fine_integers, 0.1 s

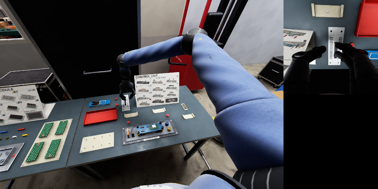R 826 -27 104, -1 3 -100, 5 100 3, 27, tips 0 -26 176, 15 24 178, -15 24 178. Base. Head -12 43. Camera 140 -21 777, 71 -14 -69, -20 -98 0
82594,-2749,10436,-791,-31256,-500,2699,0,-2571,17646,1517,2374,17825,-1517,2383,17796,0,0,0,-2015,7495

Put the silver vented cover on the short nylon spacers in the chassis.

85836,-669,8900,-302,-31426,-447,2672,0,-2581,17643,1517,2386,17819,-1517,2395,17791,2,1,0,-2035,7497
